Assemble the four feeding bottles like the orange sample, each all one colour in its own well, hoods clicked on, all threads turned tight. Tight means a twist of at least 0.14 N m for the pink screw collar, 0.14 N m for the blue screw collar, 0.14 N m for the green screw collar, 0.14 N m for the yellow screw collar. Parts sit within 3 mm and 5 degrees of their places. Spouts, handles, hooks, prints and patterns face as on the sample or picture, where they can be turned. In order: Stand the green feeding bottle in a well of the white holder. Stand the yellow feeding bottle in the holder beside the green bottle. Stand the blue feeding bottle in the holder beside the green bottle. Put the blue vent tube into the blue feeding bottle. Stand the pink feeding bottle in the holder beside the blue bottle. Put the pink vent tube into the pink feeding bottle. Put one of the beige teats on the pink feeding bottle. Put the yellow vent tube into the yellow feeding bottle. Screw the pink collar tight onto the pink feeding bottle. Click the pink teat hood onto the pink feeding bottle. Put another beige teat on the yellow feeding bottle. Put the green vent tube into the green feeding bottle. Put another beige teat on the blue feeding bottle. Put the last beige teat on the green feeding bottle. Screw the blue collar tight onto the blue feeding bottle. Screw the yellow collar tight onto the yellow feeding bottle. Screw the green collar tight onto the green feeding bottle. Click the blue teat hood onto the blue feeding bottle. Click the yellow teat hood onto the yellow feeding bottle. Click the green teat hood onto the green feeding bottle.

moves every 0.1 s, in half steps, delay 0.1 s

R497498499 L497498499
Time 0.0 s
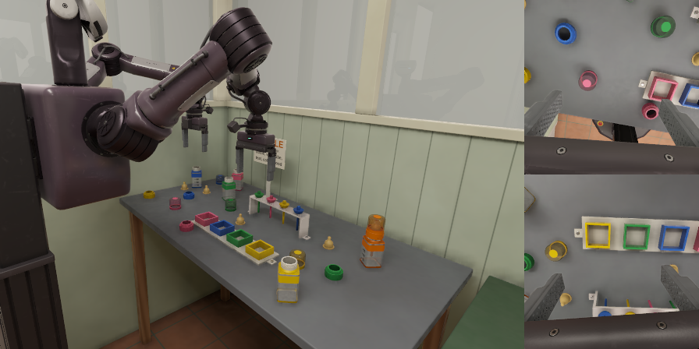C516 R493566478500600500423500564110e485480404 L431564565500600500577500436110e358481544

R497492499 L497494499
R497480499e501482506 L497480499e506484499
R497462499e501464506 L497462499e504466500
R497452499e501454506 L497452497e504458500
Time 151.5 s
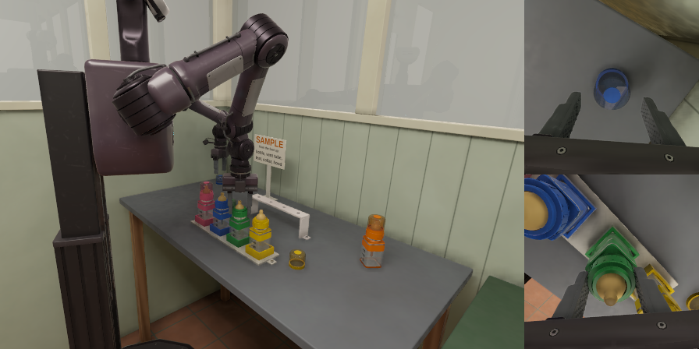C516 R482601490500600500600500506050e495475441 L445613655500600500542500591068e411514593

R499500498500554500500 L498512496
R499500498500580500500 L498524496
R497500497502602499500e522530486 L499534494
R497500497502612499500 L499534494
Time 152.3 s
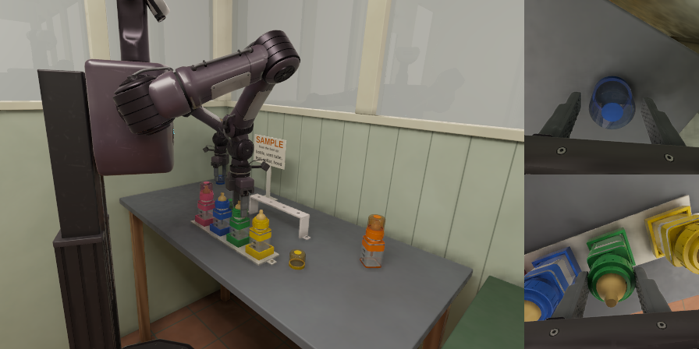C516 R482602490500600500538500407050e503484436 L445624655500600500542500591068e415520592

R497500497500614500500e514534492
R497500497500614500500
R498500496501616502500
R498500496501616502500e509530491
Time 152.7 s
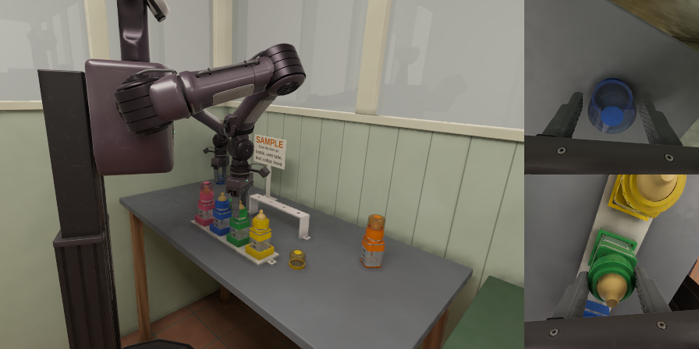C516 R482602490501600500453500412050e506491432 L445625655500600500543500591057e416521591

R498500496500616500500
R497500497500614500500 L498496496
R497500497500610500500
R497500497501598502500e505526496
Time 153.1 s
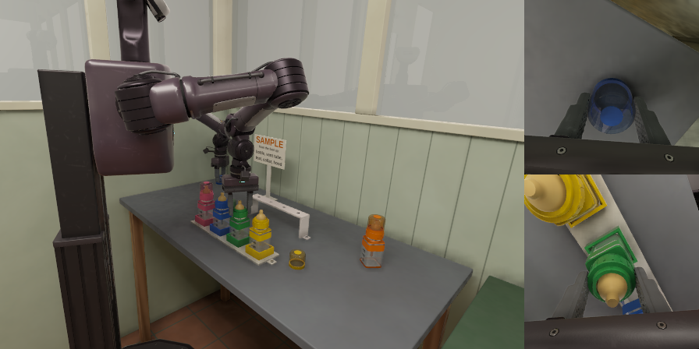C516 R482602490501600500402501480050e509498430 L445625655500600500542500591048e416521591

R497500497501580502500
R497500497501560502500
R497500497501544502500
R497500499501534502500
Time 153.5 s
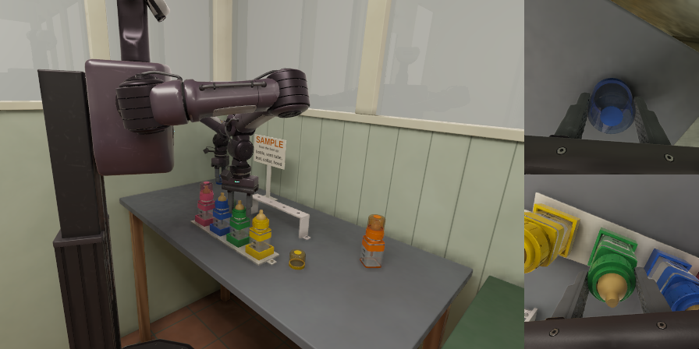C516 R482602490501600500408501538051e510503428 L445625655500600500543500591048e416521591

R497500499500526500500
R497500497500516500500
hold
hold
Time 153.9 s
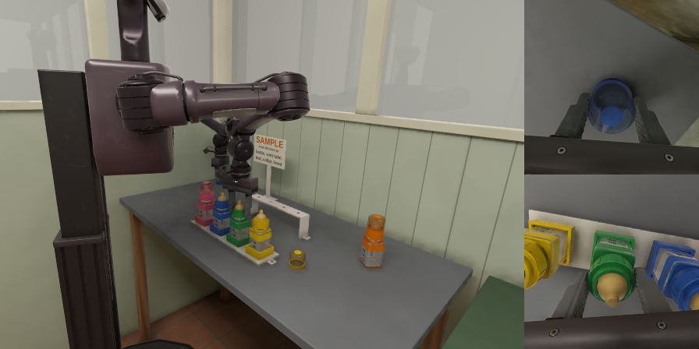C516 R482602490500600500416501554050e510505428 L445625655500600500542500591048e416521591

R497500497501514502500
R497500497501524502500
R497500499500518500500
hold
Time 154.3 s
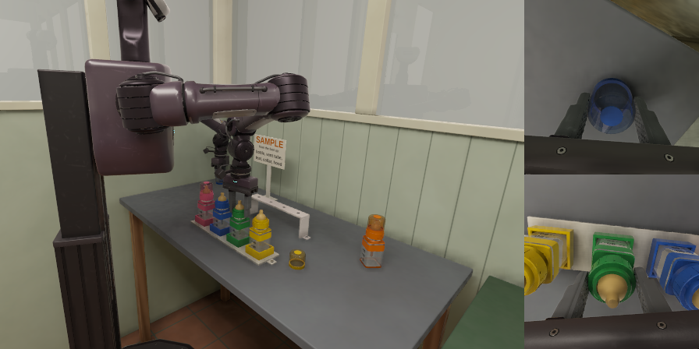C516 R482602489500600500420500561050e510505427 L445625655500600500543500591048e416521591

R499500498500502500490
hold
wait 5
R497500499502510499500
R497500499502520499500e498500505
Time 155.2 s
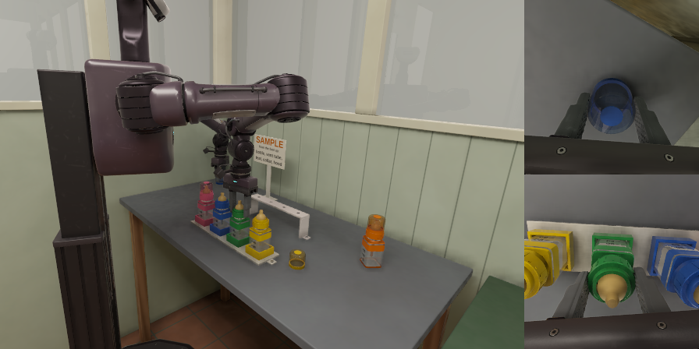C516 R482602490500600499422500563049e510506428 L445625655500600500542500591048e416521591

R497500497501524502500
R497500497501526502500
R497500497500530500500
R497500497500530500500
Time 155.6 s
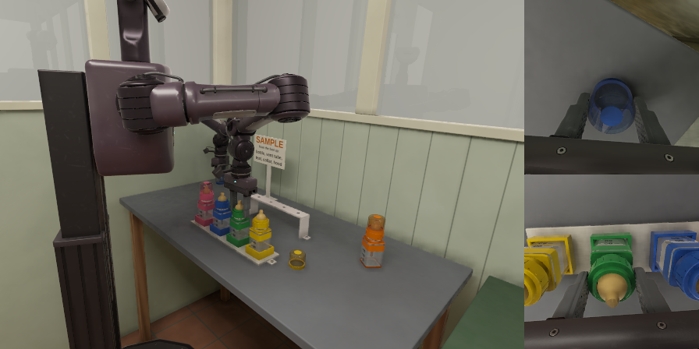C516 R482602490500600500430500571050e510506427 L445625655500600500542500591048e416522591

R497500499500522500500
hold
hold
R499500498501508502513 L500488485
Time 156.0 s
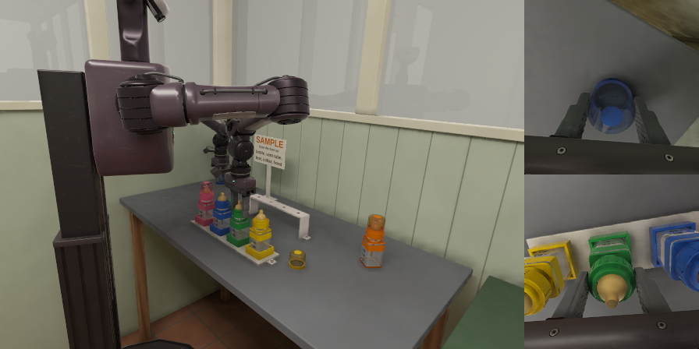C516 R482602490500600500438500578050e510507427 L445625655500600500542500591048e416522591

L501478469
L503460444
L506444422
L509434405
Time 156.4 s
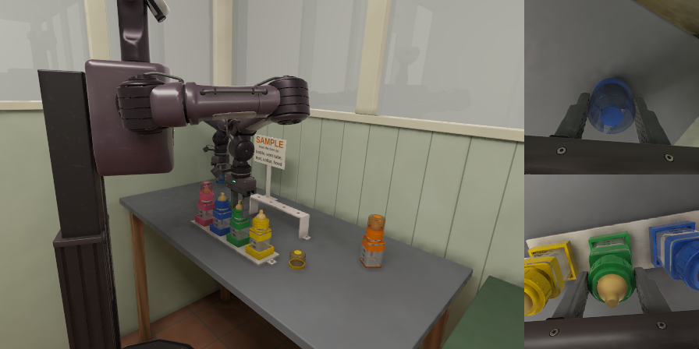C516 R482602490499600500438500578051e510507427 L446620649500600500542500591048e407515593

R498496496 L513432393
R498488496 L515430390
R499474498 L514432390
R499452498 L513444389
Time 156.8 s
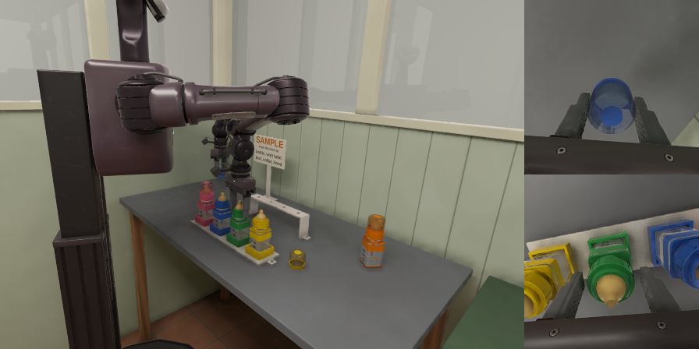C516 R482601489499600500440500580063e510507426 L449606627500600501543499590048e388511593

R501436497e501482488 L513460389
R508434498499502498500e500484491 L512474391
R521446497500504500505e496468491 L513484389
R544466495500508500500e494454483 L514478388
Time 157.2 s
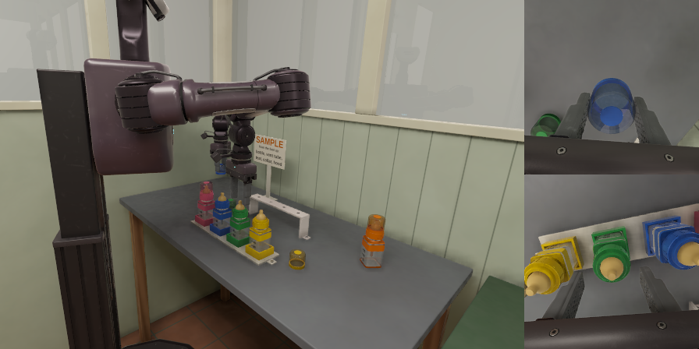C516 R483589490500600500441500581063e510502424 L452596604500600501543499590048e382511592

R567484491500512500500e493450479 L515468390
R570500485500514500500e494462478 L511466405e524480504
R566508481500514500500e499486478 L508470422e526474504
R563512480500514500500e503504479 L507470429e528472503
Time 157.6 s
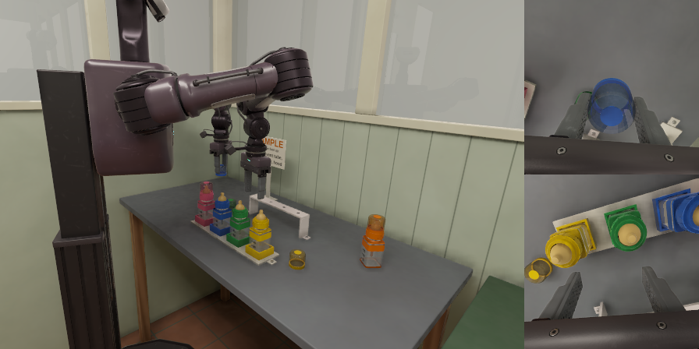C516 R495585488500600500448500585068e509493419 L455591581500600501543500591048e385509593

R567526469500516500500e505516472 L508468417e540468506
R579548451501520497500e507526462 L513460399e558458502
R580566435501522497500 L515456385500500500500e574452499
R572574423500522500500e506550447 L516458381e584444492
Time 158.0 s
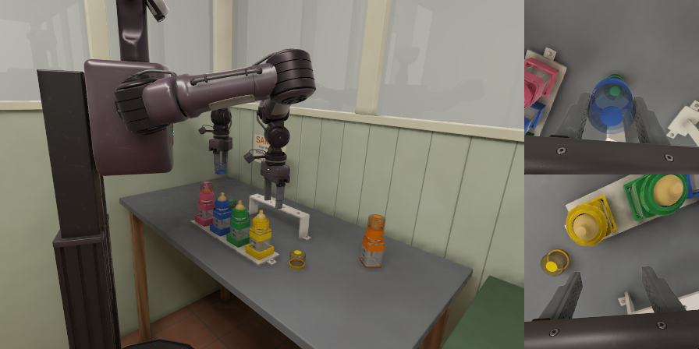C516 R511591482500600500459500591068e510495412 L458584563500600500542500591048e393502593

R558572421500520500500e502550446 L516472381e596432480
R546570422501518497500e497540451 L516488382e606432467
R532554435501514497500 L515496383e612448457
R519534454500510500500 L514500381e616462447
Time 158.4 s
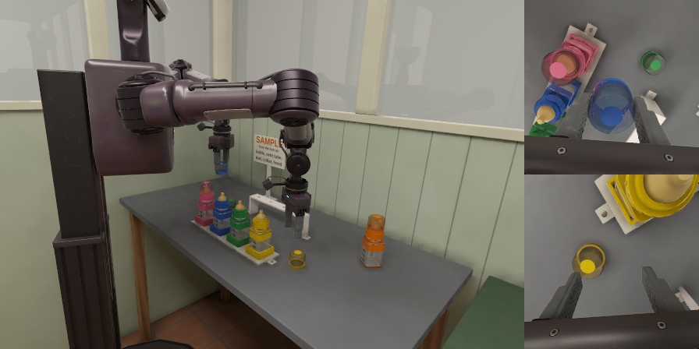C516 R525608465500600500474500596068e510505400 L462578537500600501542499591048e414488589

R509516476 L514510390e610476443
R500506491 L512522406e599494442
L509526428e577506452
L507522453e550510466
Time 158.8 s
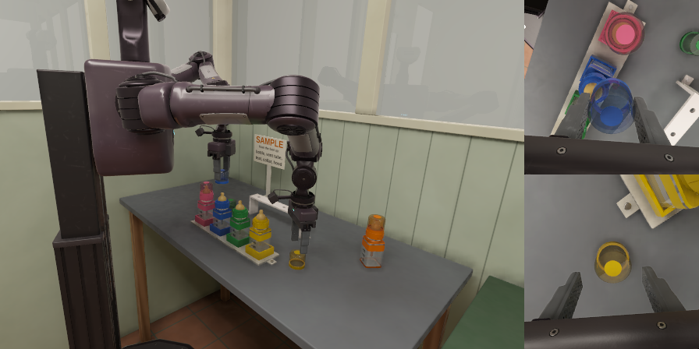C516 R528613458500600500478500598068e510507396 L464580514499600501542499591048e438482576

L503514477
L498506492
hold
hold
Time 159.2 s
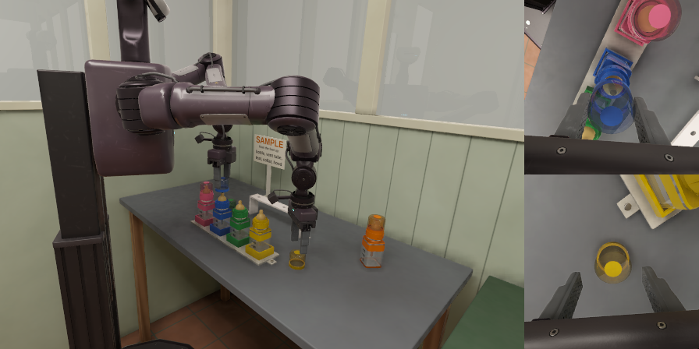C516 R528613458500600500478500598068e510507396 L465584507500600500542500591048e446483571

hold
hold
hold
R496498502 L499500503
L498500505
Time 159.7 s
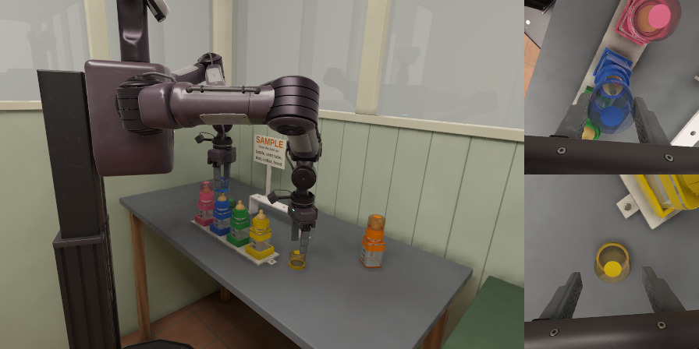C516 R528613458500600500478500598068e510507396 L465584507500600500542500591048e445483571

L497500503
hold
hold
R497508499 L497510499
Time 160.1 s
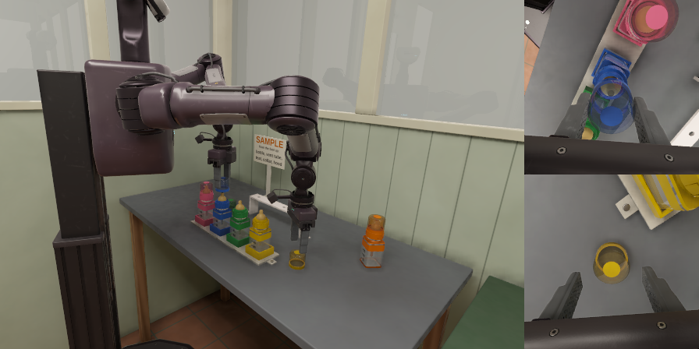C516 R528613459500600500478500598068e510507396 L466584508500600500542500591048e445484571

R498516501 L497520499
R498526501 L499526498
R498534501 L497528499
R497536499e500538504 L498528501
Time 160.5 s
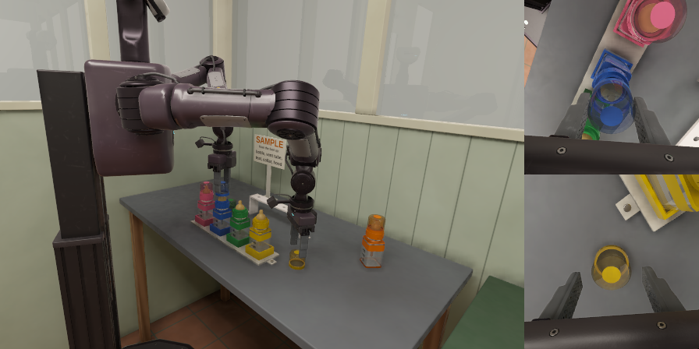C516 R528618459500600500478500598068e510509397 L466588508500600500542500591048e447486571

R497532499 L497524499
R497524499 L497516499
R498516501501502497471 L497514499
R498508501 L498514501
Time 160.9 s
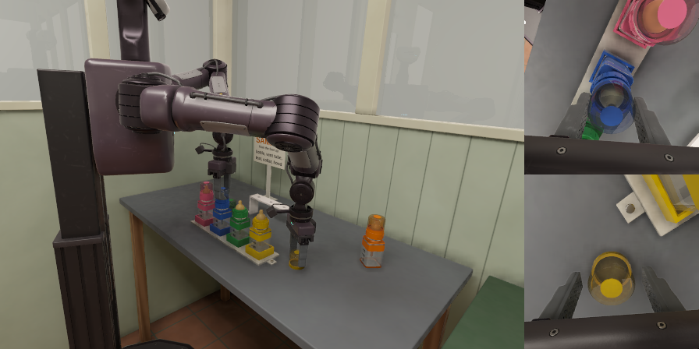C516 R528624459500600500478500598068e510515398 L466593508500600500542500591048e449489570

R497502499500500500500 L498516501
L498522501
L498528501
L498528501
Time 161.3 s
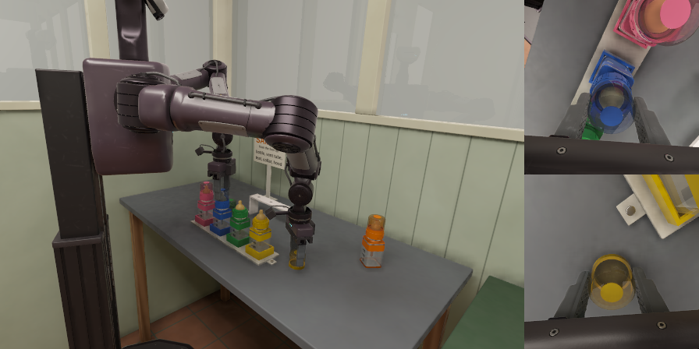C516 R527625458500600500478500598047e510516398 L466594508500600501542499591048e450490570

hold
hold
R503498501500500500490
hold
hold
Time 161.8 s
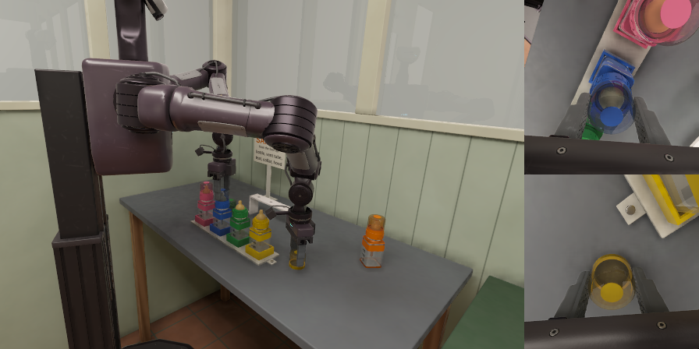C516 R527625459500600500478500598047e510516398 L466594508500600500542500591048e450490570

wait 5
R501500502
hold
hold
hold
L498516501500500500515
R500496500 L496506502
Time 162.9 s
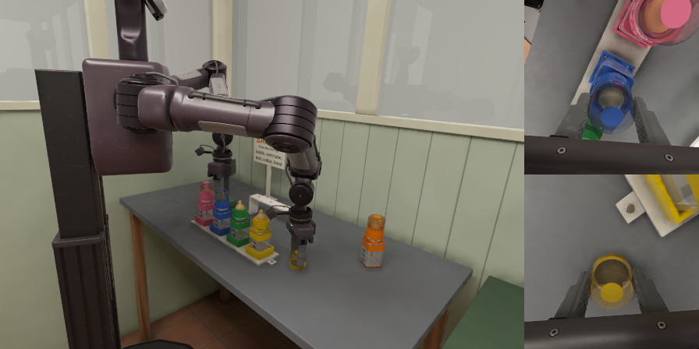C516 R528625459500600500478500598047e510516398 L466594508500600500542500591048e450490570

R496486502500498500500 L498502501
R487468506500496500500 L497500499
R476440509500494500500 L496498500
R468416512500490500500 L496496500
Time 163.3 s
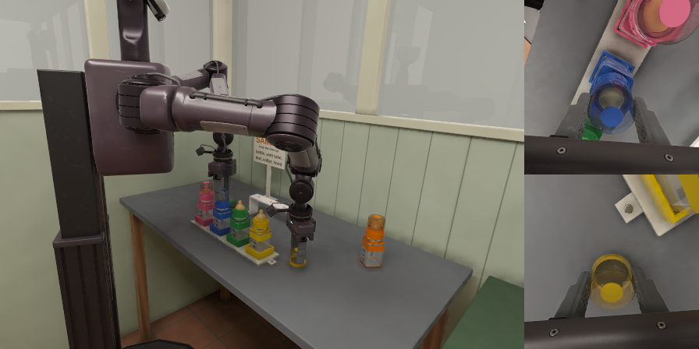C516 R527622459500600500477500597047e510515397 L466594508500600500542500591048e450490570

R461400516500486500500e497448495 L497484499
R456394518500486500500e496444502 L497470499
R454390519498486501500e494428505 L496450502
R455392521498486501500e489414514 L498438501
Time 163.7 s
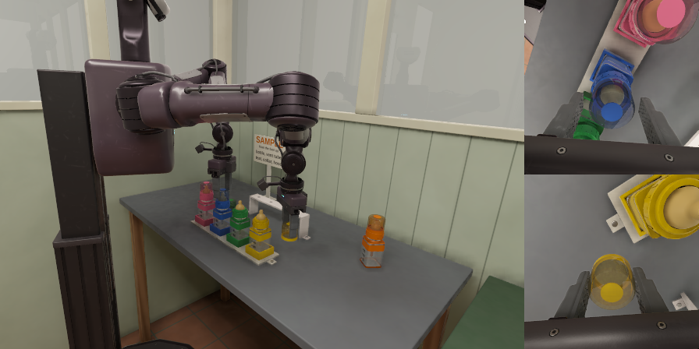C516 R519601463501600501468500595047e509504395 L466591508500600500542500591063e448488571

R455398521498484501500e485418516 L502450504
R456408518498484501500e482428513 L505472511500500500505
R457436517501486502500e485452516 L521488532
R456472520501486502500 L535498557
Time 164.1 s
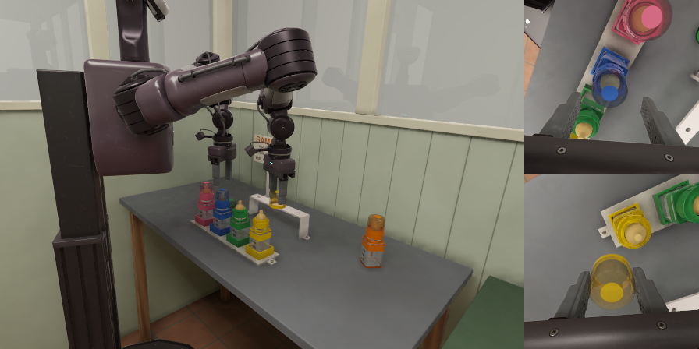C516 R510578467501600500457500590047e506486397 L466581509500600500542500591068e443483573

R460514518500486500500 L540508583e455510536
R465544516500488500500 L540522601e451516538
R475546512500492500500 L528544608e452530540
R485534505500496500500 L510566608e454542539
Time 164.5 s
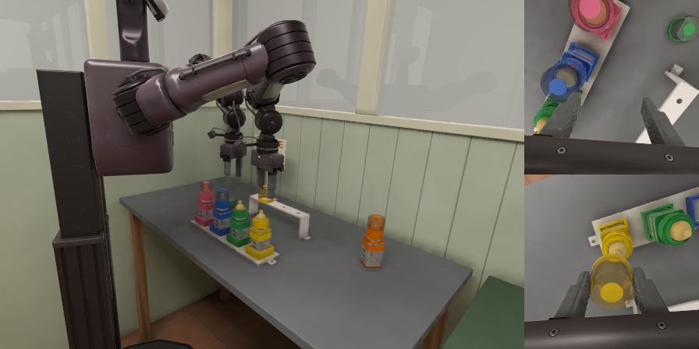C516 R501579471500600500448500586047e506485401 L475582526500600500542500591068e433485580

R491516500500498500500 L492578603e453554537
L479582598e445572538
L469582591e437582535
L461578582e436570527
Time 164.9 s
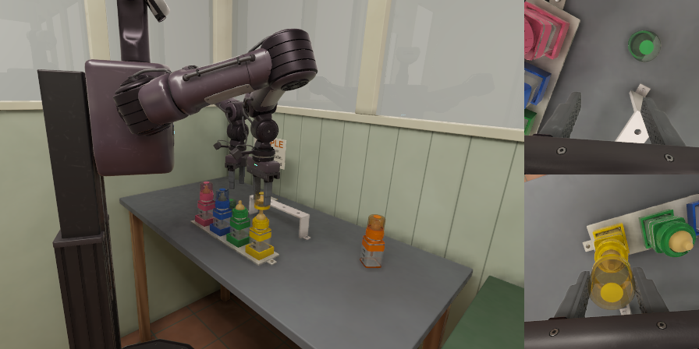C516 R499584472500600500446500584047e507487403 L475599549500600500542500591068e421497589

L468558559e454548515
R499502498 L477536537e472534506
R500502496 L489516514
hold
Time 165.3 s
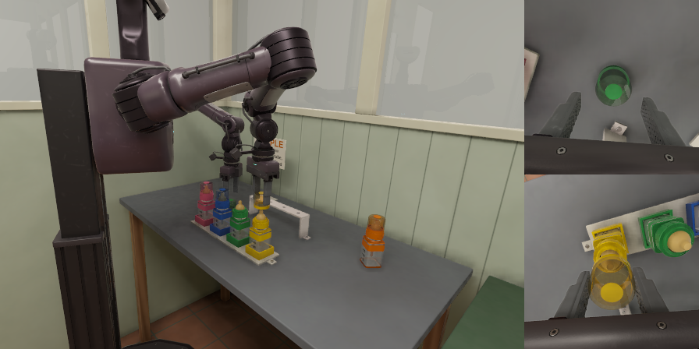C516 R499584472500600500446500584047e507487404 L468612564500600500542500591068e410509593

hold
hold
hold
hold
